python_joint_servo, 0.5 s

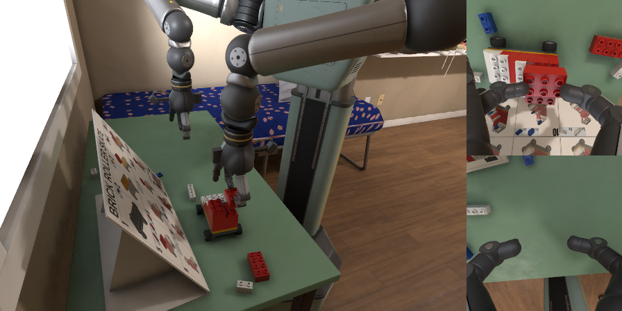R joints 114 52 -127 134 -68 -2 -70, 383 -251 135, 1 -1 -100, -55 -84 0, 49, tips 0 -34 130, 23 102 129, 0 32 131, -23 101 130. L joints 99 18 -110 96 -71 8 44, 511 56 125, -2 -2 -100, 56 83 -3, 33, tips 0 26 129, 23 -88 141, 0 -24 130, -23 -78 145. Torso joints 682. Base. Camera 927 355 530, -70 -51 -50, -62 79 5
right.servo_j([1.994, 0.907, -2.214, 2.335, -1.181, -0.031, -1.220])
right.gripper.move(0.049)
right.move_thumb(0.000, -0.034, 0.130)
right.move_index(0.023, 0.102, 0.129)
right.move_middle(0.000, 0.032, 0.131)
right.move_ring(-0.023, 0.101, 0.130)
left.servo_j([1.726, 0.314, -1.917, 1.679, -1.238, 0.139, 0.771])
left.gripper.move(0.033)
left.move_thumb(0.000, 0.026, 0.129)
left.move_index(0.023, -0.088, 0.141)
left.move_middle(0.000, -0.024, 0.130)
left.move_ring(-0.023, -0.078, 0.145)
torso.move(0.682)
base.move(0.000, 0.000, 0.000)

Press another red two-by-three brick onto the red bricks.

right.move_thumb(0.000, -0.035, 0.130)
right.move_index(0.023, 0.102, 0.130)
right.move_middle(0.000, 0.032, 0.132)
right.move_ring(-0.023, 0.102, 0.130)
left.servo_j([1.704, 0.276, -1.935, 1.646, -1.233, 0.107, 0.774])
left.gripper.move(0.018)
left.move_thumb(0.000, 0.016, 0.124)
left.move_index(0.023, -0.088, 0.140)
left.move_middle(0.000, -0.008, 0.122)
